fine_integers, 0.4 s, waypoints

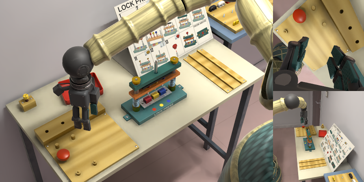R 676 117 140, 0 -1 -100, 62 -79 0, 56. Base. Camera -97 509 1117, 56 -43 -71, -61 -79 0
67564,11736,14043,29658,10204,-109,5594,0,0,0

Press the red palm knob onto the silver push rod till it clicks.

67144,21850,7563,30293,8315,-21,5594,3,2,-2
